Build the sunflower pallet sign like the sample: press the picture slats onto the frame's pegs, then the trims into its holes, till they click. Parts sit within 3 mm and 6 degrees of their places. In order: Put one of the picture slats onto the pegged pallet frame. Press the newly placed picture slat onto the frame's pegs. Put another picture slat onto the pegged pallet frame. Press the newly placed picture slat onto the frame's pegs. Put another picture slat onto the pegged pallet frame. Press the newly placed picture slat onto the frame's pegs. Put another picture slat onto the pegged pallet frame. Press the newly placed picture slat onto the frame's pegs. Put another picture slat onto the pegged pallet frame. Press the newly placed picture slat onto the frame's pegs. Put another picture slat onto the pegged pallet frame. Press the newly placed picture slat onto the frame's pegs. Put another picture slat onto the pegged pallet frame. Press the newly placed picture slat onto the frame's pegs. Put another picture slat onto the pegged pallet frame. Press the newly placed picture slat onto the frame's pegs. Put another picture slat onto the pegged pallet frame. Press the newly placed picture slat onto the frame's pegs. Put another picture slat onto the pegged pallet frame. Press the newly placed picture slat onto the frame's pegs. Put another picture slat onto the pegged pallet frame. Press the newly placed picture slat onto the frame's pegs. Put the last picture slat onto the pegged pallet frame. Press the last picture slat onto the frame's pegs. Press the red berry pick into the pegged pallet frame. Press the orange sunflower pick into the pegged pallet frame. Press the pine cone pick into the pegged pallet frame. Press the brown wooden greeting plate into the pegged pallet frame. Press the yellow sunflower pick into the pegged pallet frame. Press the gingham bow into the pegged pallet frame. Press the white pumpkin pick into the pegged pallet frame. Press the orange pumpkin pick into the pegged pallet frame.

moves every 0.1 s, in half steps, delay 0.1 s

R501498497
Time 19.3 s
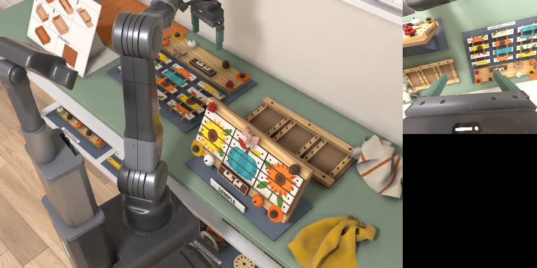C547 R500730562500600500439500580110e458667479

R499500498
Re500494500
Re500486500
R501500497e501480502
Re501476502
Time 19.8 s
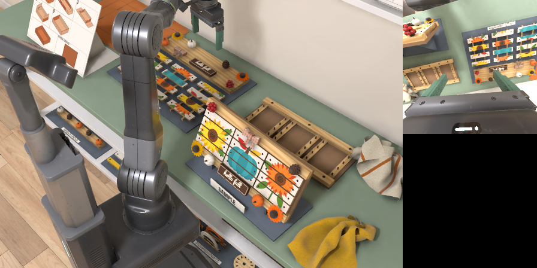C547 R500731562500600500439500580110e458664480

Re501470502
Re501466504
Re502464506
Re502462506
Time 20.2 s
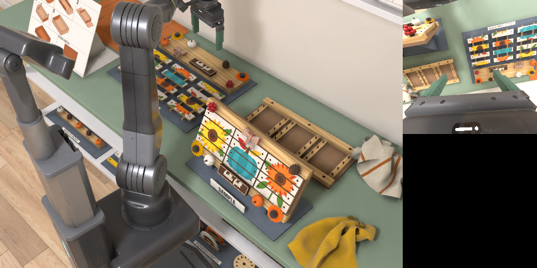C547 R500731562500600500439500580110e459657481

Re502460506
Re503460508
Re504460509
Re502460511
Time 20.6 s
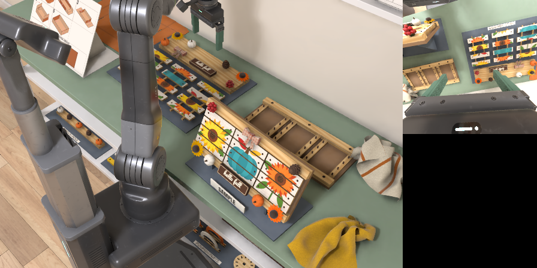C547 R500731562500600500439500580110e459648482

Re504464509
Re503468508
R501498497e503472508
Re503476508
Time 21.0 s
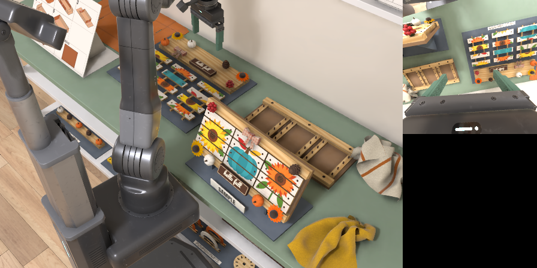C547 R500731562500600500439500580110e460641484

R499498498e502482506
R499496498e501488504
Re501492502
R501498497
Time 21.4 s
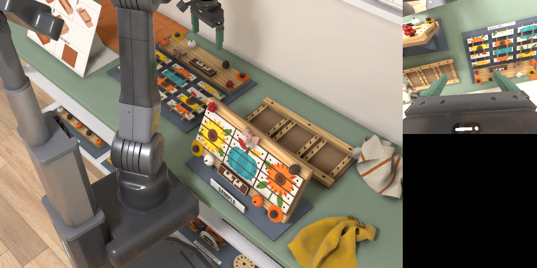C547 R500731562500600500439500580110e460638485

hold
hold
hold
R481512511500510500460
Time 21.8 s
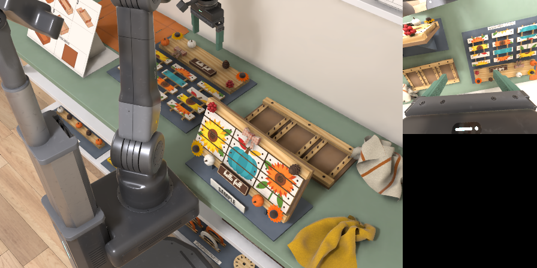C547 R500731562500600500439500580110e460638485

R459530525500522500460
R444542538500532500460
R435548544500536500500
R431552544501538502500
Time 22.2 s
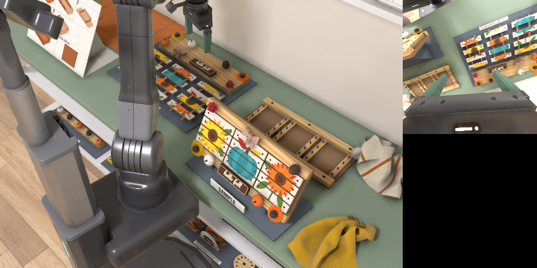C547 R489739570500600499458501591089e458640492

R431552544503538501460
R433550543503538501470
R433550543500538500500
R434550545500538500500
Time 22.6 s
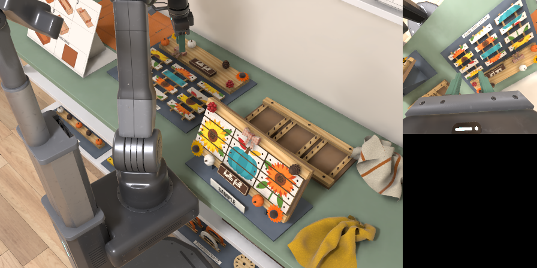C547 R473751580500600499486501599040e454644503

R432550546503538501500
R433550543503538501500
R433550543501538502500
R434552545501538502500
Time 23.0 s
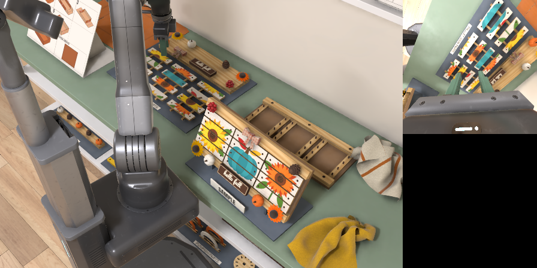C547 R459762590500600500515500599040e447651514

R434550545501538502500
R433550543501538502500
R433550543502538499500
R435550544502538499500
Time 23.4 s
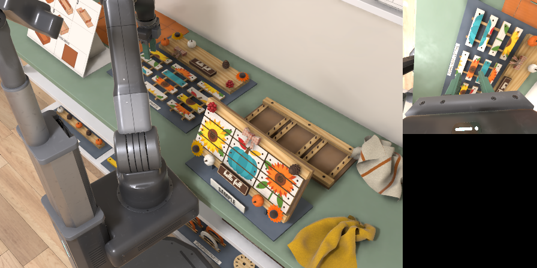C547 R444774600500600500542500591040e440660526

R439548542501536502500
R444546535501536502500
R451542531501536502500
R459538525503530501500
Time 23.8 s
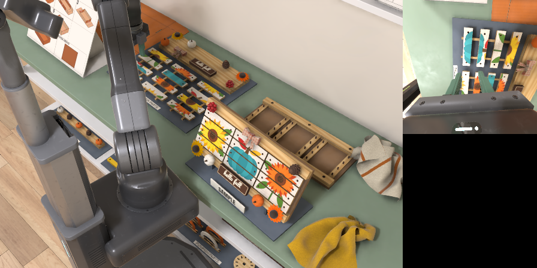C547 R431784608500600500566500575040e433670534

R469534521502520499500
R475532517500510500500
R480534513
R486526507
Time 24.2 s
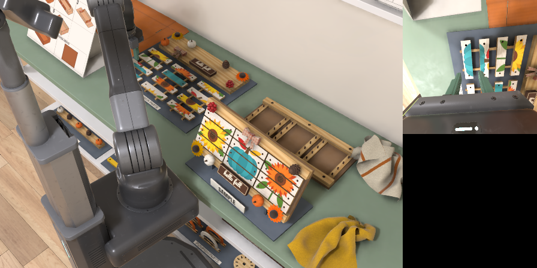C547 R425792613500600500573500569040e429677539

R492518503
R497510499
R499506498
hold
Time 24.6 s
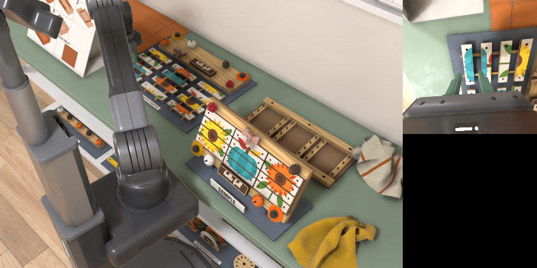C547 R424795613500600500573500569040e428679541

hold
R502498499
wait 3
R501498497
R501496494
hold
hold
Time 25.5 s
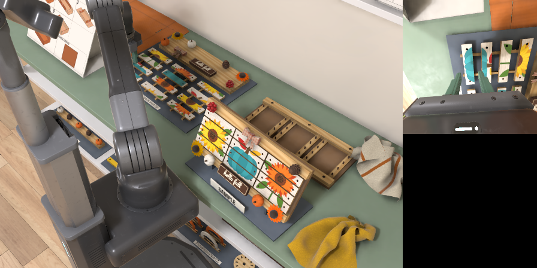C547 R424795613500600500573500569040e428678540

hold
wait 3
R499520498
R498540497
R496546498
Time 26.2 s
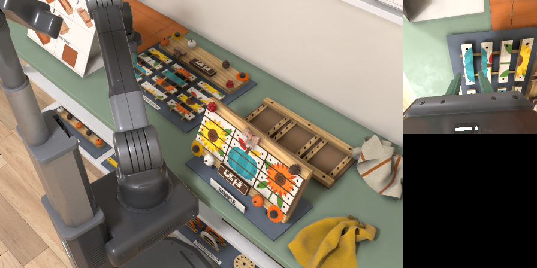C547 R424798613500600500573500569040e427681542

R498538497
R501526497
R501514497
R502506499
